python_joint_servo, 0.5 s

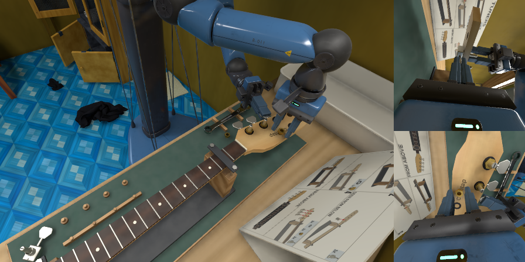R joints -20 31 63 0 -94 -80, 587 -28 168, 0 0 -100, -98 -17 0, 27. L joints -24 -6 63 -4 32 -87, 507 18 124, 90 -44 -1, 1 0 100, 4. Torso joints 830. Base. Camera 697 -456 605, -44 44 -78, 66 75 6
right.servo_j([-0.354, 0.550, 1.099, 0.004, -1.648, -1.391])
right.gripper.move(0.027)
left.servo_j([-0.417, -0.101, 1.099, -0.064, 0.567, -1.516])
left.gripper.move(0.004)
torso.move(0.830)
base.move(0.000, 0.000, 0.000)

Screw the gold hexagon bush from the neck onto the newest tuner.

right.servo_j([-0.354, 0.551, 1.096, 0.004, -1.646, -1.391])
right.gripper.move(0.000)
left.servo_j([-0.417, -0.101, 1.098, -0.064, 0.571, -1.518])
left.gripper.move(0.000)
